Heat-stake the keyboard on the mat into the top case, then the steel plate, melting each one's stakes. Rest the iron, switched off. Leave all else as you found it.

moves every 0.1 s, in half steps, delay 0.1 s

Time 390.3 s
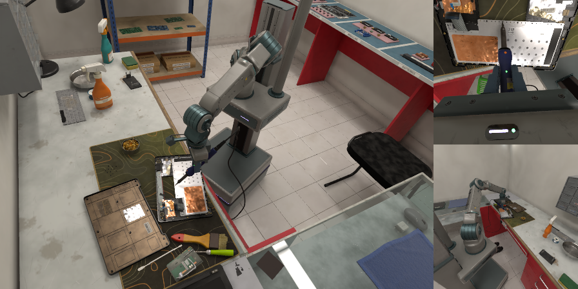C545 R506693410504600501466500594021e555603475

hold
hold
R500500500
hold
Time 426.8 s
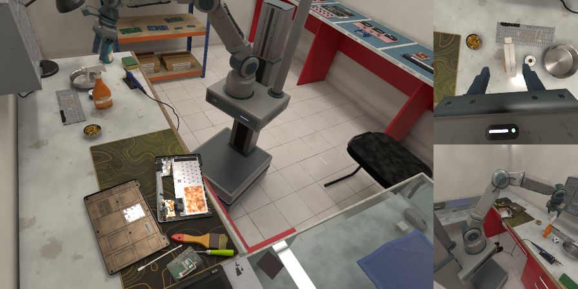C545 R394651515468591473435500576061e500583528

R499522506
R498516501
R500508500
hold
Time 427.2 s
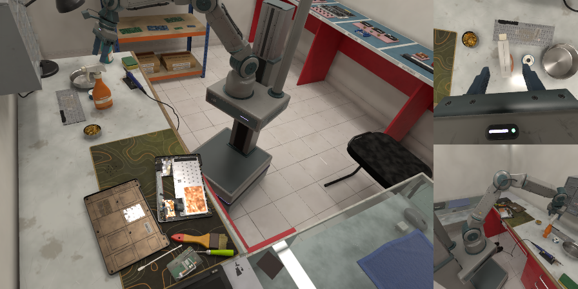C545 R394655515468591472434500575061e499583528

hold
hold
R498506497500500500497
R495514497500500500491
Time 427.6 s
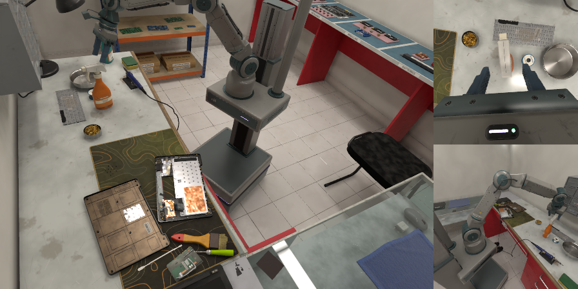C545 R394655515468591472434500575057e499583528

R491528492
R488538489500500500496
R489540486
R487538487
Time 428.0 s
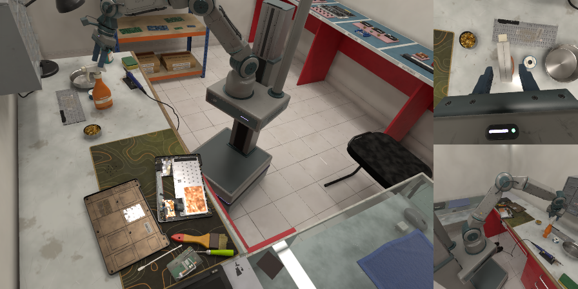C545 R391663513468591472434500575048e496586526

R490532490
R491526492
R495516494
R496508495500498500500
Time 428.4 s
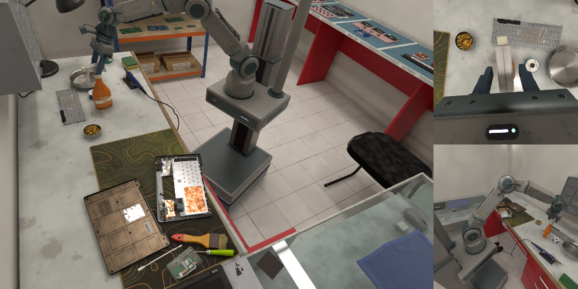C545 R390668511468591472434500575048e494589525

R499504498
hold
hold
hold
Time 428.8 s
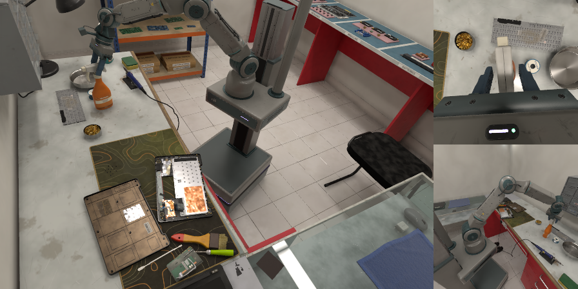C545 R389669511468591472434500575048e493590525

hold
R500500497500500500493
hold
R500500500500500500493
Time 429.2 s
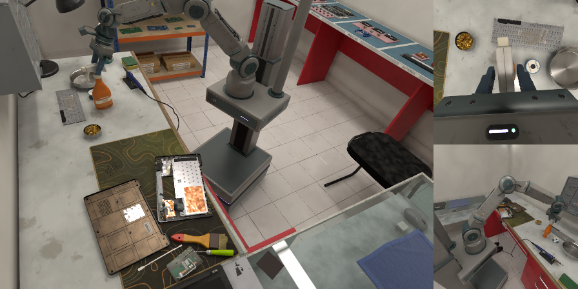C545 R389669511468591472434500575041e493590525

hold
R500500500500500500493
hold
R500500500500500500493
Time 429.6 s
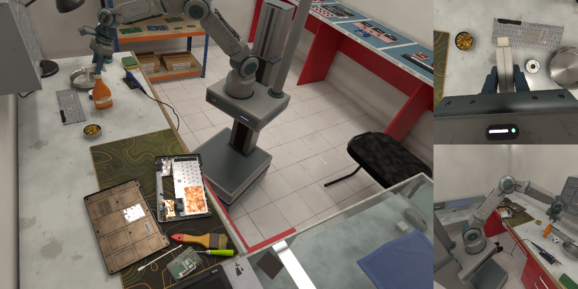C545 R389669511468591472434500575026e493590525

hold
hold
hold
R502490499500500500493
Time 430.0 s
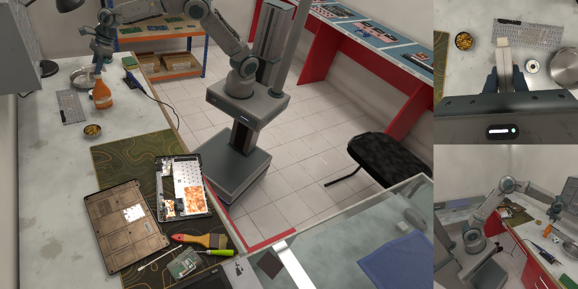C545 R389669511468591472434500575024e493590525

R503482498500500500504
R511472491498494501500
R523472484498486501500
R542478472500476500500
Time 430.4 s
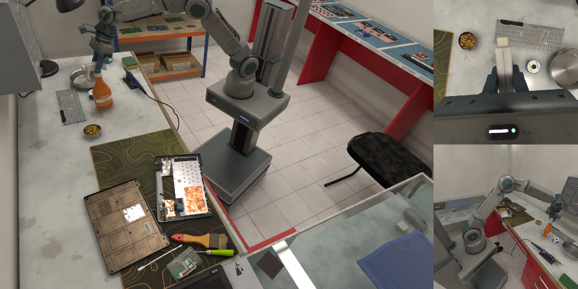C545 R392665509470591470430500571024e495588526

R554486459501468502500
R563494454500464500500
R563496454500464500500
R562498453500462500500e524480511
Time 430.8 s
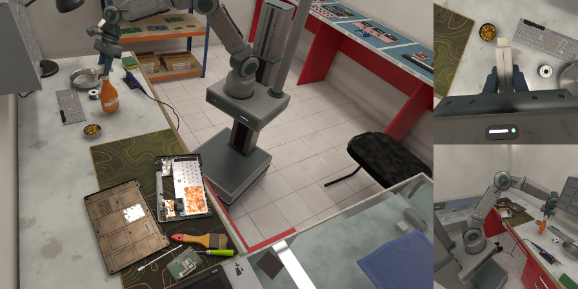C545 R404664499478591464414500551024e501583526

R562496456500464500500
R557498462500468500500
R549504466498472501500
R533512477500482500500
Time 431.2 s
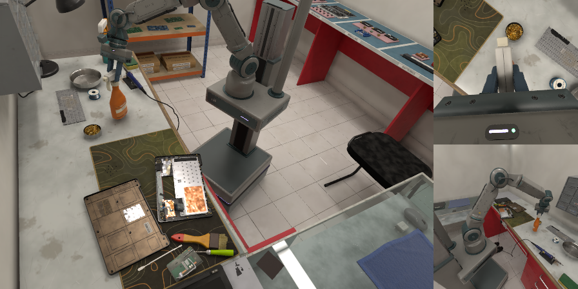C545 R417665490487591460404499529024e506579528

R515514490499490498500
R506514498
R501512502
R500506500
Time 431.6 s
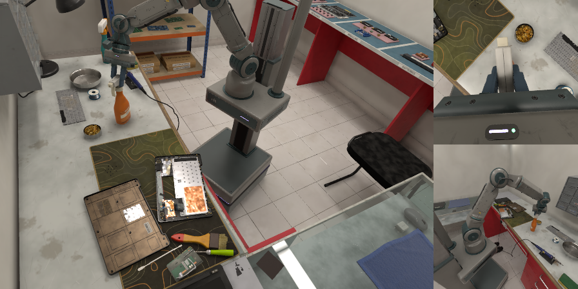C545 R419668489490590458403500524024e505580527

R500502500
hold
hold
R500502500501500502510
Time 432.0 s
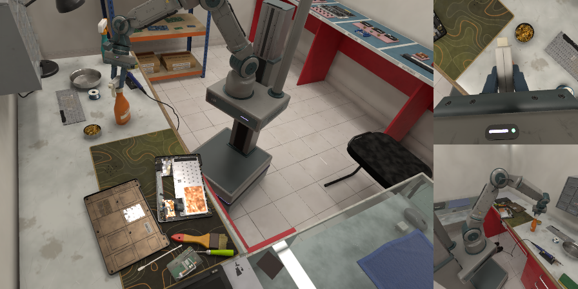C545 R418669489490590459403500524024e505580527

R502502499501500502506
hold
hold
R500500500499500498518
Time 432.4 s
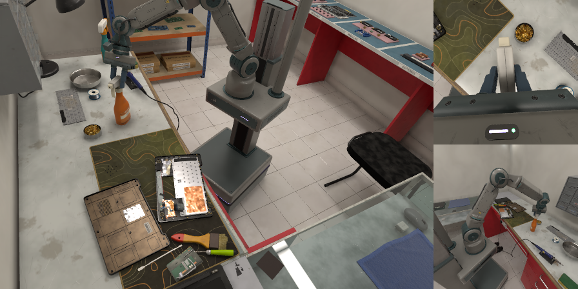C545 R419669489489591459403499524030e505580527

hold
hold
hold
R501496502
